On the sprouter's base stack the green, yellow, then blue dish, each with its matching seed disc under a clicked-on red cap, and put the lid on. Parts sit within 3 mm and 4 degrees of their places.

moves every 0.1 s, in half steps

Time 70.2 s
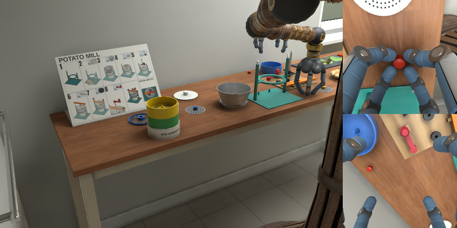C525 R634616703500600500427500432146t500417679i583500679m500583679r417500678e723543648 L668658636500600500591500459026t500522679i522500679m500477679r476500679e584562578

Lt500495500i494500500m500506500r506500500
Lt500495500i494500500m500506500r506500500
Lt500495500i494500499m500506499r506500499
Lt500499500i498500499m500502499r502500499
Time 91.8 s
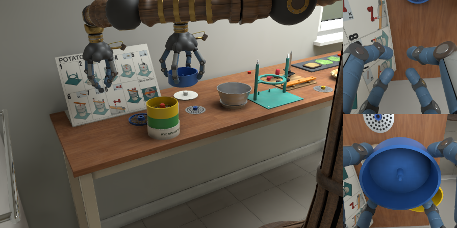C525 R504609576501600500462500407121t500430679i571501679m500570679r430500678e592546636 L419616579500600500591500459040t500530679i529500679m500471679r471500679e466531486

R437488418e425490429
R437490418e429492425
R437494418e431494419
R439500422e437496418
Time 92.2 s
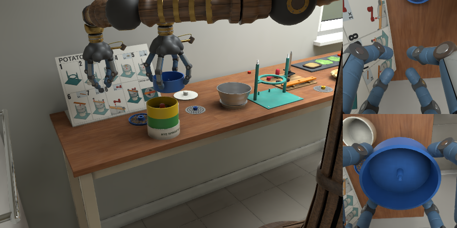C525 R489608557501600500462500407121t500430679i571501679m500570679r430500678e576543619 L419616579500600500591500459040t500530679i529500679m500471679r471500679e466531486

R447506430e449498424
R465512454e466502446
R484514477
R496510494
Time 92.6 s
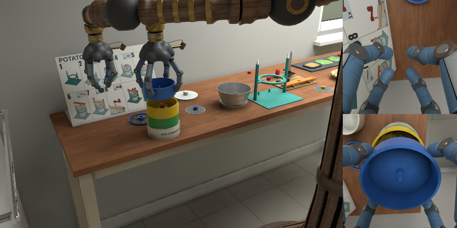C525 R482611548501600500462500407121t500430679i571501679m500570679r430500678e568543607 L419616579500600500591500459040t500530679i529500679m500471679r471500679e466531486

R502502500
hold
hold
hold
